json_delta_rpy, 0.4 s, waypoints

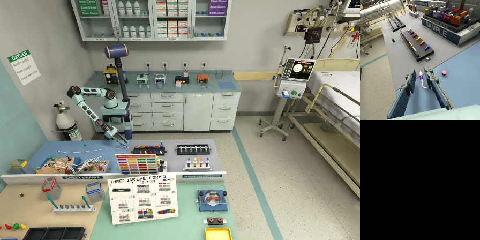R 511 238 914, 24 73 -64, 95 -31 0, 28. Base. Camera 1728 746 2056, -81 1 -59, 1 100 0

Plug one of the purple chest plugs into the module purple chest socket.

{"arm": {"position": {"x": -5.2, "y": 1.4, "z": -45.9}, "rotation": {"roll": -0.1, "pitch": 0.0, "yaw": -1.3}, "grip": 0.13}, "base": {"forward": -0.2, "left": 0.2, "turn_left": 0.0}}
